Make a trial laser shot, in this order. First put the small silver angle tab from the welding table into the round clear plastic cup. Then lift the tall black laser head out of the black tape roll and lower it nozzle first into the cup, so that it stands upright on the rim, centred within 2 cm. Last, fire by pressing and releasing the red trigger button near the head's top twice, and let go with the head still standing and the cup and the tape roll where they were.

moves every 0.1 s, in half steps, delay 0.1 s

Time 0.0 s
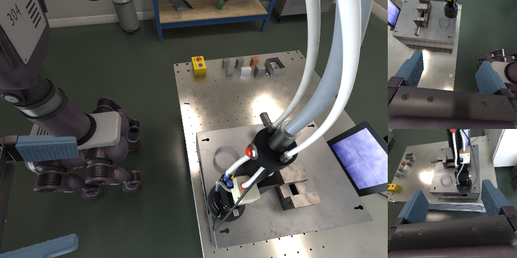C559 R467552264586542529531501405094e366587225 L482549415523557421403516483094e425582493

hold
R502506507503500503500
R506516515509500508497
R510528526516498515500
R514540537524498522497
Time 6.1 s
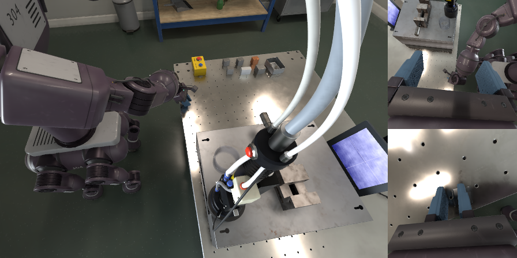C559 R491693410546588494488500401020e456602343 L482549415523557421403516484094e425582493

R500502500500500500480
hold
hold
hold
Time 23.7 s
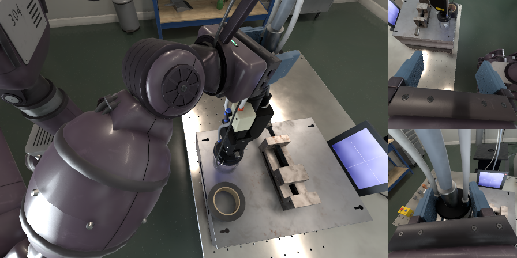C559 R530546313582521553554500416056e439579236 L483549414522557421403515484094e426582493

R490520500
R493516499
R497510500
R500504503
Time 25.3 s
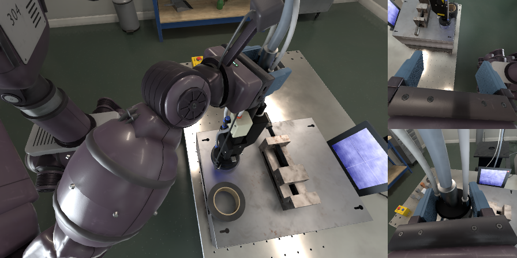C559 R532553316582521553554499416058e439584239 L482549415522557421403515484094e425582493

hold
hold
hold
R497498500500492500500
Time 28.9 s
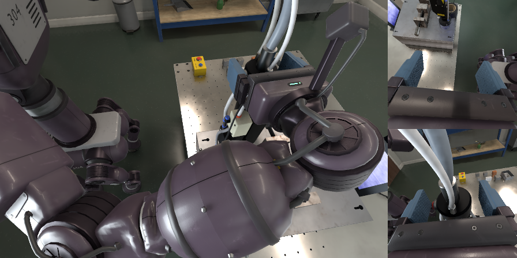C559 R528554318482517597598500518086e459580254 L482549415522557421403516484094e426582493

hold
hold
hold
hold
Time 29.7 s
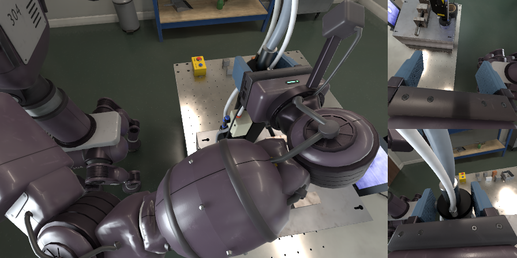C559 R527554319482517597598500518061e458580254 L482549415522557421403516484094e426582493

hold
hold
hold
hold
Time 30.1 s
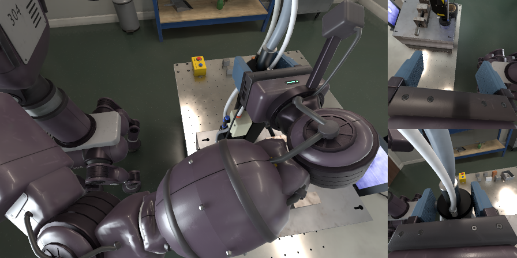C559 R527554319482517597598500518061e458580254 L482549415522557421403516484094e426582493

hold
R500500500500500500511
hold
hold
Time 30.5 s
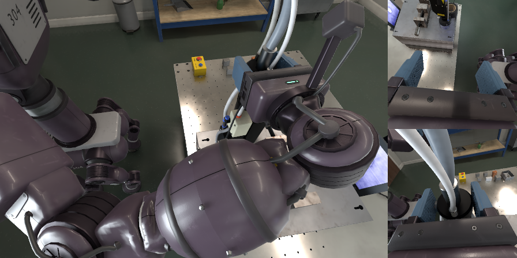C559 R527554319482517597598500518063e458580254 L482549415522557421403516484094e426582493

hold
R500500500
hold
R500500500500500500482
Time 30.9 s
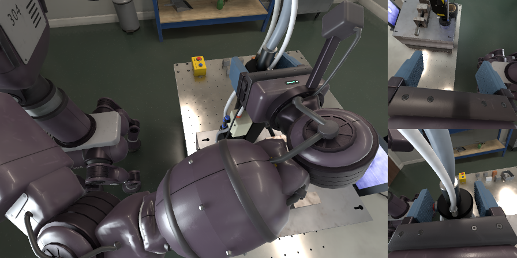C559 R527554319482517597598500518072e458580254 L482549415522557421403516484094e426582493

hold
hold
hold
hold
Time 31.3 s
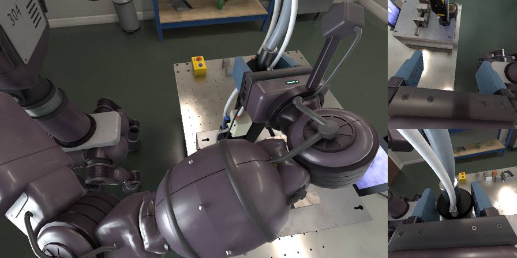C559 R527554319482517597598500518061e458580254 L482549415522557421403516484094e426582493

hold
hold
R498500499500500500490
hold
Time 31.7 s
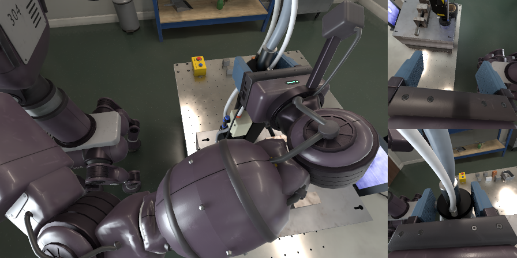C559 R527554319482517597598500518061e458580254 L482549415522557421403516484094e426582493

hold
hold
hold
hold
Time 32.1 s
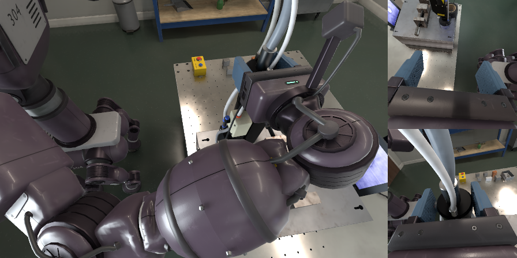C559 R527554319482517597598500518061e458580254 L482549415522557421403516484094e426582493

hold
R500500500500500500519
hold
hold
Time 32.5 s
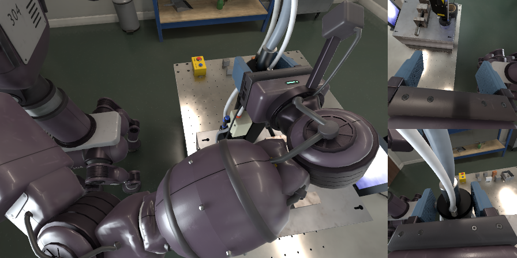C559 R527554319482517597598500518066e458580254 L482549415522557421403516484094e426582493

hold
hold
hold
R501498493500500500508
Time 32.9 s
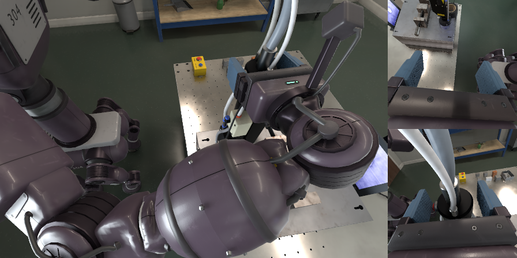C559 R527554319482517597598500518080e458580254 L482549415522557421403516484094e426582493

R504494473
R510490449
R516486423
R519484407
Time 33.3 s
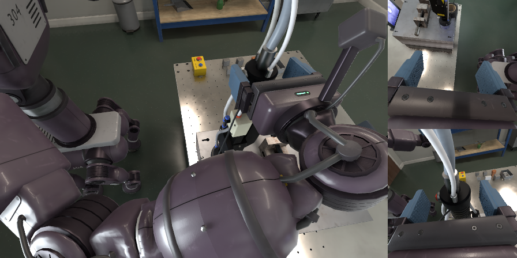C559 R529552308482517597598500518088e458577252 L482549415523557421403516484094e426582493

R521482401
R518484411
R514486432
R510492456
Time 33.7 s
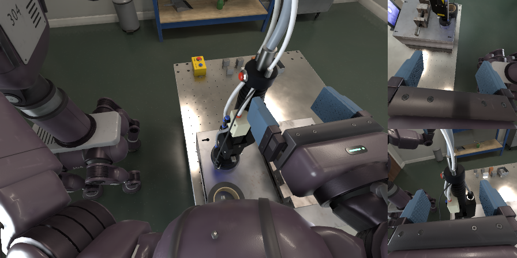C559 R532549291482517597598500518088e459571249 L482549415523557421403516484094e425582493

R505496481
hold
hold
hold
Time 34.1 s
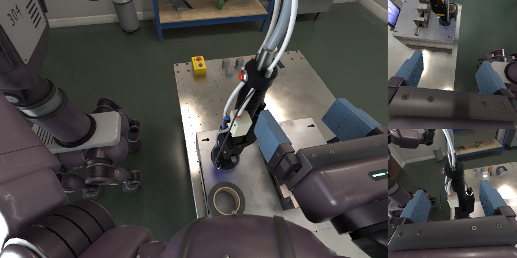C559 R533548287482517597598500518088e460568249 L482549415522557421403516484094e426582493

hold
hold
hold
hold
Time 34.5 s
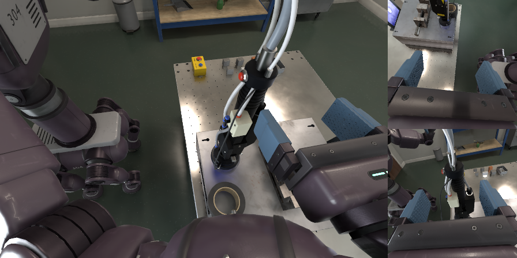C559 R533548287482517597598500518088e460568249 L482549415522557421403516484094e426582493

hold
hold
hold
hold
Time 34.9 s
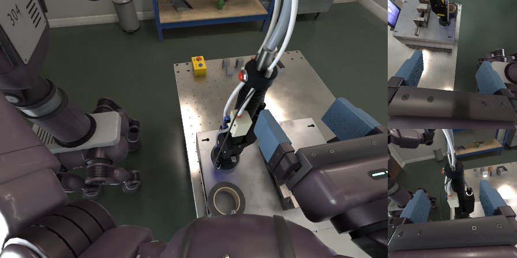C559 R533548287482517597598500518088e460568249 L482549415522557421403516484094e426582493

hold
hold
hold
hold
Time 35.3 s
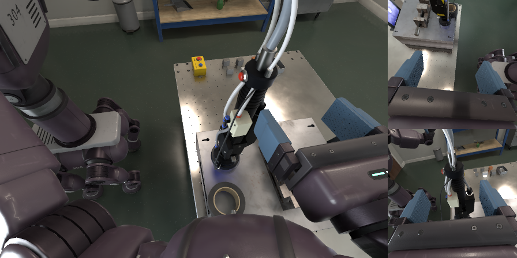C559 R533548287482517597598500518088e460568249 L482549415522557421403516484094e426582493

hold
hold
hold
hold
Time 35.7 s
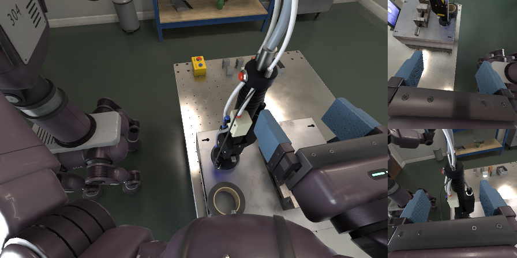C559 R533548287482517597598500518088e460568249 L482549415522557421403516484094e426582493

done
